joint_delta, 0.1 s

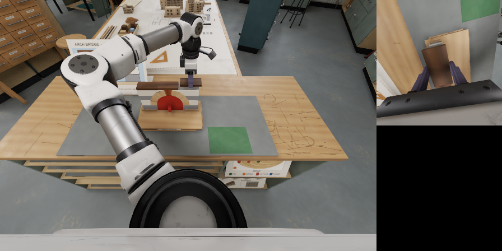R joints -44 105 91 89 74 89 46, 794 -12 209, -1 -1 -100, -100 1 1, 49. Torso joints 633. Base. Head 0 55. Camera 242 0 633, 57 0 -82, 0 -100 0

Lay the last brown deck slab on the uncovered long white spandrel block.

R501492508496511491505491 B500500500
